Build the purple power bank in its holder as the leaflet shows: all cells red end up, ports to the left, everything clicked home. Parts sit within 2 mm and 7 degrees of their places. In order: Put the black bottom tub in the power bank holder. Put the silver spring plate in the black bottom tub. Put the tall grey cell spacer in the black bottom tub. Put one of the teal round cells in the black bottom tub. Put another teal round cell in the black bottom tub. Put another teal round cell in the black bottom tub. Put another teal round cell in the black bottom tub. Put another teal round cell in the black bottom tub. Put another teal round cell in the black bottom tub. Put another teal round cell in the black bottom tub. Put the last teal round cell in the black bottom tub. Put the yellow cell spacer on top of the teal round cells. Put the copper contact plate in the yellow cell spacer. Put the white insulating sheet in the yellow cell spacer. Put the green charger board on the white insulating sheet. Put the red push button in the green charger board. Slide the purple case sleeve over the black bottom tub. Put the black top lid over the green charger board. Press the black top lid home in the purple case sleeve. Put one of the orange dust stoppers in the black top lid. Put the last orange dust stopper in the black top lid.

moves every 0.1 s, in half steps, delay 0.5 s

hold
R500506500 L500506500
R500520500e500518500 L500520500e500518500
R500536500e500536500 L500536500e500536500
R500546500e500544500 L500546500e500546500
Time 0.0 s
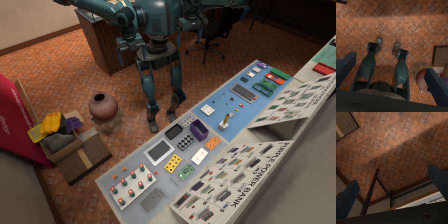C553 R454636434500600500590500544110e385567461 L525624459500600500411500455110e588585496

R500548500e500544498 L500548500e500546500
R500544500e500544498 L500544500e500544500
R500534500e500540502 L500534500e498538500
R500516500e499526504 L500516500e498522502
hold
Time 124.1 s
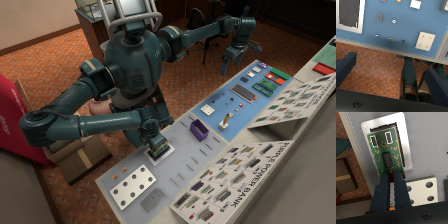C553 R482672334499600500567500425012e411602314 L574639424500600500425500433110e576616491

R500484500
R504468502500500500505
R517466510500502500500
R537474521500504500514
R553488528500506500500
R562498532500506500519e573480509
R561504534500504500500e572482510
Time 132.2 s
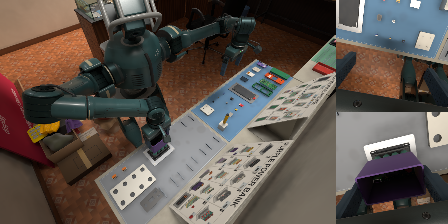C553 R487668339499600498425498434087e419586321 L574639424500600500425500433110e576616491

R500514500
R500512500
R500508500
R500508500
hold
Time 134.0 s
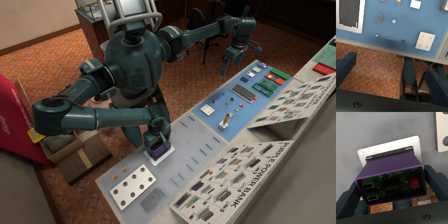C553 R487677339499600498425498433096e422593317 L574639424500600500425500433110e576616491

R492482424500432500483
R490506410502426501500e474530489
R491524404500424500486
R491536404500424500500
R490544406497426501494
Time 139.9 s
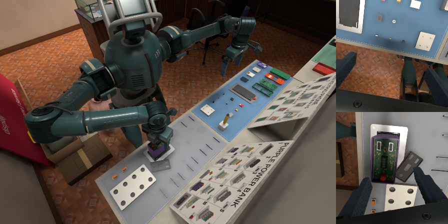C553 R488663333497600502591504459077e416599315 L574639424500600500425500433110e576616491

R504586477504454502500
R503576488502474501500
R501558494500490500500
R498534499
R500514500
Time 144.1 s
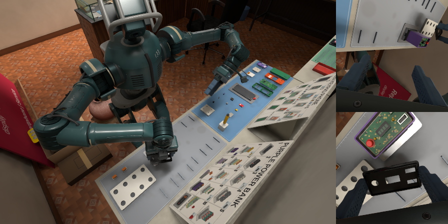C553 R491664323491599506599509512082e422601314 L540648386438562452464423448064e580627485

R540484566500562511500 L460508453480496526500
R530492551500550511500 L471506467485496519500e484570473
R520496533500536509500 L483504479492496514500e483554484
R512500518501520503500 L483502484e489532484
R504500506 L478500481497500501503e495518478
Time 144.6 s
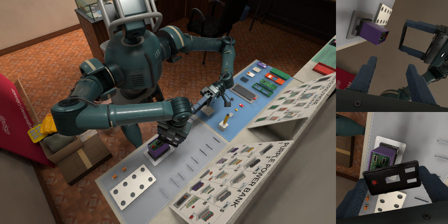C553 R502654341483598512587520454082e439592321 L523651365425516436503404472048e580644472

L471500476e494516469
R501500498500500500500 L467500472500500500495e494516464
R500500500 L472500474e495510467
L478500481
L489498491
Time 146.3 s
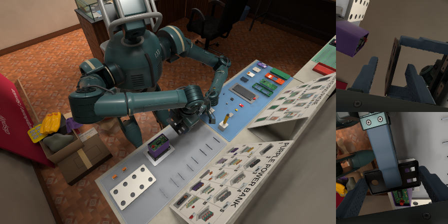C553 R508653351482597518564525428082e445589324 L509652353424502435515403479032e577656458

hold
hold
R500500500500500500526
hold
hold
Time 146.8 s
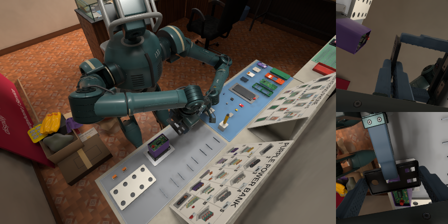C553 R508653351482597518564525428082e445589324 L509652353424503435515403479005e577656458

hold
hold
hold
R498494499498500499500
R498482499496500498500
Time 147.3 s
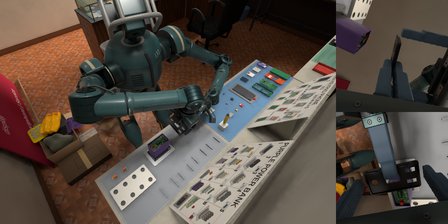C553 R508653351482597518564525428105e445589324 L509652353424503435515403479005e577656458

R497472501493500492500
R496468500488500488500
R496470498482500486500 L500500500506500505500
R496478498481500483500 L500500500518500514500
R499486497485500485500 L500500500530498526500
R501494498489500491500 L498500499544498539500
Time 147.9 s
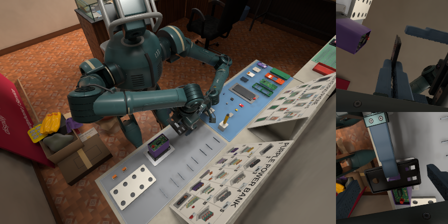C553 R508649351485598515565521427108e443587325 L509652353424503435515403479005e577656458

R503500499494498495500 L500500500557498550500
Re497492507 L502500501566498558500
R500500500 L500500500572498563500
L500500500573498566500e509470495
L500500500573498566500
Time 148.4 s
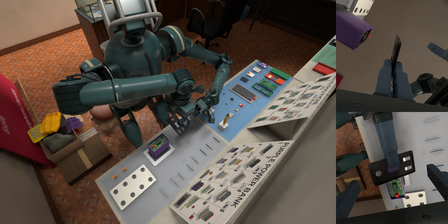C553 R508644351498600500567502425108e437581327 L509652353424503435532415459005e578654458

L500500500573498566500
L500500500574498564500
L500500500574498564500
L500500500573498566500
L499502502572498565500e505470494
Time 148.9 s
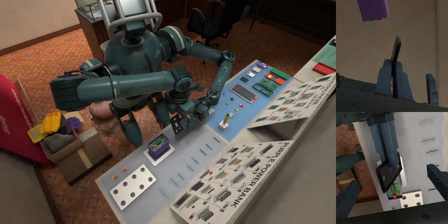C553 R508644351499600500567500426108e437580327 L509652353423501436563478425005e580646457

R500502500 L499500502571498562500
R500508500 L500500500570498560500
R500514500498502499494 L500500500561498554500
R500518500 L500500500550498544500
R500516500500500500493 L500500500536498532500
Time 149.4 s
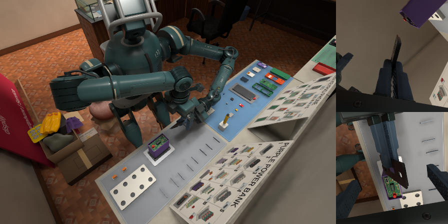C553 R508644351499600500567500426108e437580327 L509652353424499435548566442005e581640456

R500512500 L500500500524500520500
R500508500 L500500500515500511500
hold
hold
hold
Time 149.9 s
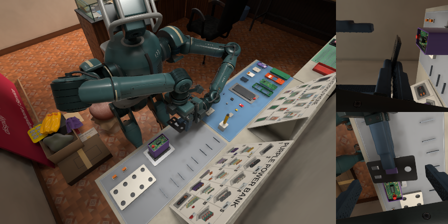C553 R508647351499600499567500425100e437581327 L509651353425499434506599492005e582634454

R500510500502500496500
R500520500504500495500
R500522500
R501518498501500498500
R500512500
hold
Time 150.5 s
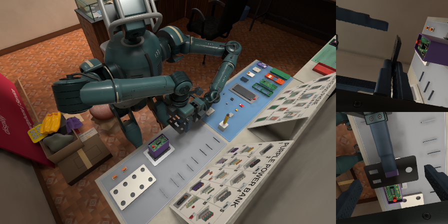C553 R508649351500600499567499426100e437582326 L509651353425500434499600501005e582633454

hold
R500500500500500500483
hold
hold
hold
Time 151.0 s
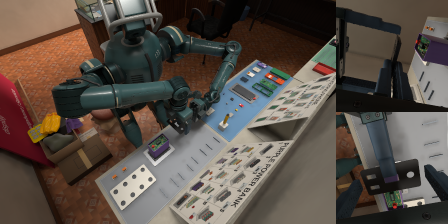C553 R508654351502600501567499426100e437584325 L509651353425500434499600501005e582633454

hold
hold
R500500500500500500493
hold
hold
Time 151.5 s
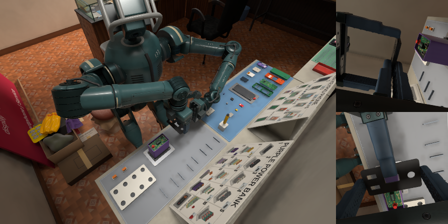C553 R508654351502600501567499426088e437584325 L509651353425500434499600501005e582633454

R500500500500500500504
hold
hold
L500500500500500500521
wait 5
L506500505500500500504
L516500514
L521498527
L521492542
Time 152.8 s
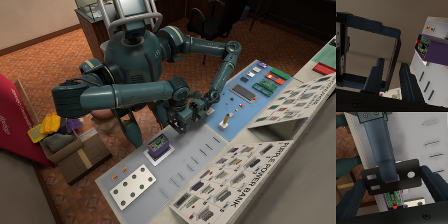C553 R508654351502600501567499426088e437584325 L509651353425500434499600501026e582633454

R493500497500520500500 L525482553
R483504490499554502500 L532470560
R472508483499578502500 L539464566
R463514479499586502500e466478507 L542462567
R458520477501586503500e462480507 L541464565
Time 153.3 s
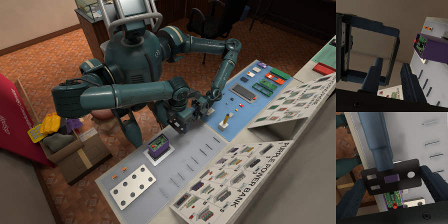C553 R508654351502600501567499426088e437584325 L513651359425500434499600501030e583631461

R456522476501586503500e462484507 L537472560
R456522476499586502500e464486506 L530484551
R458522477499586502500e463502494 L523492537
R461524478501582503500e465522480 L513498521
R465524480501576503500e469528477 L505502509
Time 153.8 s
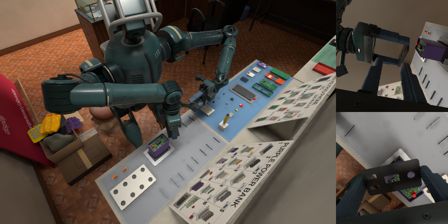C553 R500657346501600499506499400088e429580326 L523642376425500434499600501030e580624483

R476526485499556502500e479530478 L502500501499500502500
R489530495500526500500e495528482 L500500500
R498526499500506500500e505518489
R501516498
R500508500
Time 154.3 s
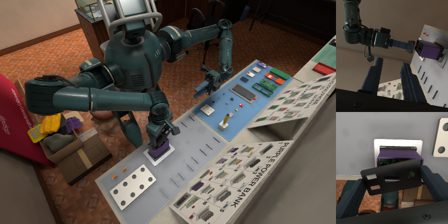C553 R489663340499600499434499425088e420582324 L528640385425500434499600501030e576623494

hold
hold
hold
R498500499503500508500
R498502499507500514500
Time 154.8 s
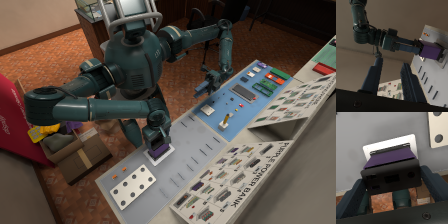C553 R487668339499600498426498433088e419587321 L528640385425499434498600500030e576624494

R500508500506500511500
R500510500
R501508498
R504502500
R504502500497500497500
R502502501496500494500
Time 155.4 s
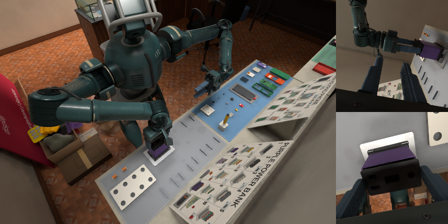C553 R487669339492600502426495433088e423587320 L528640385425499434498600500030e576624494

R500502500497500492500
R500504500497500492500
R500502500498500495500
R498500499
hold
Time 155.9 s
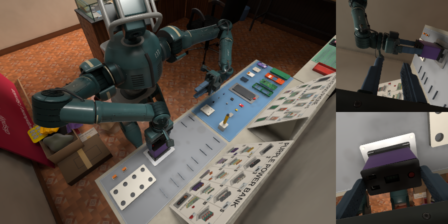C553 R488670339494600500426496433088e423587320 L528640385425499434498600500030e576624494

hold
hold
R500500500500500500514
R500500500500500500508
hold
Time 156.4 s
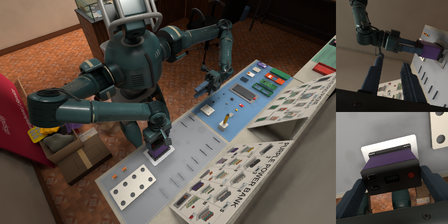C553 R487671339498600499426498433088e421588320 L528640385425499434498600500030e576624494

hold
R500498500
R500492500
R500490500500500500489
hold
R500498500498500499487
hold
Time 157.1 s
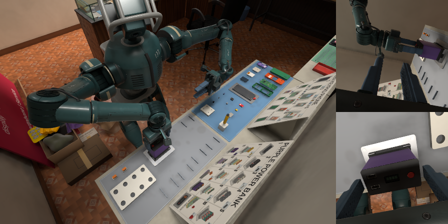C553 R487671339498600499426498433096e421588320 L528640385425499434498600500030e576624494

R500502500
R502508501501500498500
R499514502
R499518502500500500500
R497520501e505512494
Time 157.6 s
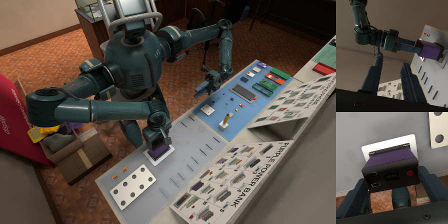C553 R487669339498600498426498433074e420587320 L528640385425499434498600500030e576624494

R498520499e503516493
hold
hold
hold
R498498499
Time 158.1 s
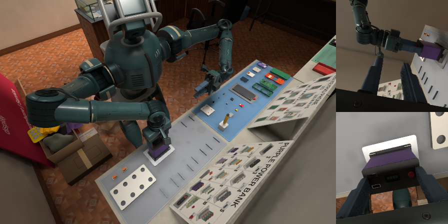C553 R488671339499600498426498433074e420588320 L528640385425499434499600500030e576623494

R496478498
R488460492
R473458486500500500489
R450480469
R432504456500498500478e415542488
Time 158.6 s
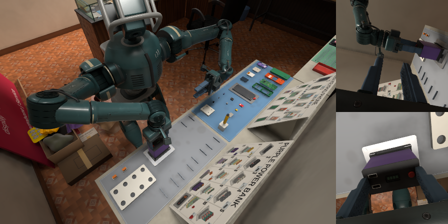C553 R487670339499600498426498433074e420589320 L528640385425499434498600500030e576624494

R422522450e406570484
R420534449500500500483e405578492
R421542447e409580503
R423546448499500502491e414578512
R422548450e420576521
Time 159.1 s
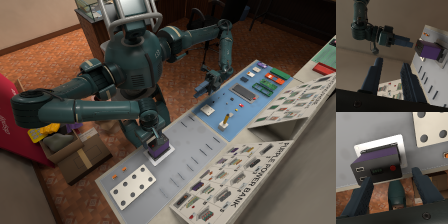C553 R477664333499600498426498433054e405592319 L528640385425499434498600500030e576624494

R424550450e428566529
R427554452e437556533
R434554457
R449546466
R466534478
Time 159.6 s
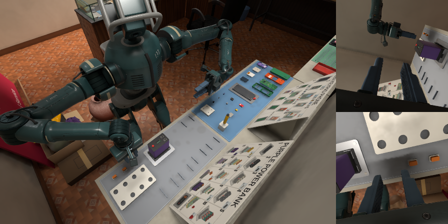C553 R454677317499600499426499433031e381613321 L528640385425499434498600501030e576624494

R483522488
R495512496
hold
hold
hold
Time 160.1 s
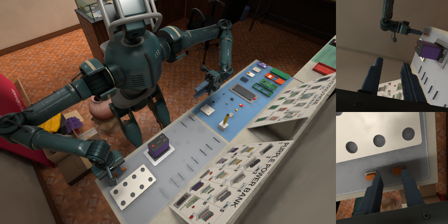C553 R440688308499600499426498433031e368625329 L528640385425499434498600500030e576624494

R500508500
R500516500
R500516500502500501500
R500510500
R500506500
hold
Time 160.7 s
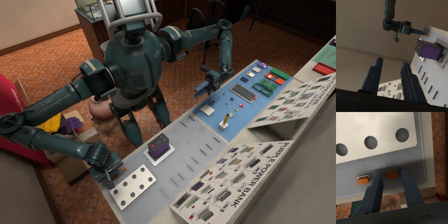C553 R439690308498600499426498433031e368625329 L528640385425499434498600500030e576624494

hold
R500500500500500500478
hold
hold
hold
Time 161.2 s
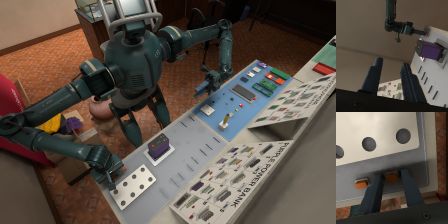C553 R439693308498600500426498433031e368625328 L528640385425499434498600500030e576624494

hold
hold
hold
hold
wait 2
R500482500
